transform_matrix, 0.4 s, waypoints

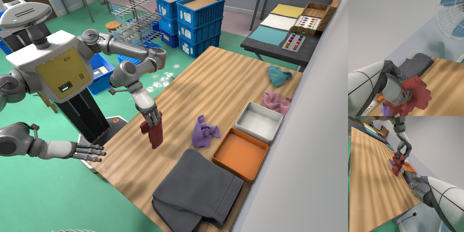R 552 -249 956, 13 11 -98, 75 63 17, 39, tips 30 105 101, 29 155 104, 5 166 110, -18 153 110. L 685 34 985, 17 -4 -98, -95 25 -18, 11, tips 17 -39 134, 24 -65 135, 7 -66 135, -11 -63 132. Base. Camera 1083 -253 1601, -42 47 -78, 80 60 -7
right matrix: -0.644 0.753 0.132 0.552 0.765 0.634 0.113 -0.249 0.001 0.173 -0.985 0.956; gripper: 0.039; thumb: 0.030 0.105 0.101; index: 0.029 0.155 0.104; middle: 0.005 0.166 0.110; ring: -0.018 0.153 0.110
left matrix: -0.249 -0.953 0.171 0.685 -0.968 0.246 -0.036 0.034 -0.008 -0.175 -0.985 0.985; gripper: 0.011; thumb: 0.017 -0.039 0.134; index: 0.024 -0.065 0.135; middle: 0.007 -0.066 0.135; ring: -0.011 -0.063 0.132
base: 0.000 0.000 0.000

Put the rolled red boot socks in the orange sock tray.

right matrix: -0.624 0.770 0.135 0.555 0.781 0.614 0.112 -0.244 0.003 0.176 -0.984 0.958; gripper: 0.040; thumb: 0.030 0.104 0.102; index: 0.029 0.155 0.105; middle: 0.005 0.166 0.109; ring: -0.019 0.156 0.105
left matrix: -0.231 -0.951 0.207 0.692 -0.973 0.226 -0.046 0.028 -0.003 -0.212 -0.977 0.988; gripper: 0.000; thumb: 0.018 -0.054 0.128; index: 0.023 -0.054 0.132; middle: 0.006 -0.061 0.134; ring: -0.011 -0.061 0.131
